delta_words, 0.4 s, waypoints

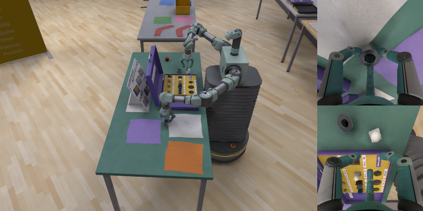R 226 1242 1965, 0 100 0, 82 0 -57, 52, tips 0 -34 147, 29 17 147, -29 17 146. L 8 1327 1333, 0 100 0, -33 0 -94, 46, tips 0 30 146, 27 -16 146, -27 -15 146. Base. Camera 1354, -2 66 75, 100 4 0

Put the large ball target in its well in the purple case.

R right 22 down 9 away 48 ccw 21 open 1t500500500i500500500m500500500 L up 1 close 15t500483494i478513489m522512490 B500500500
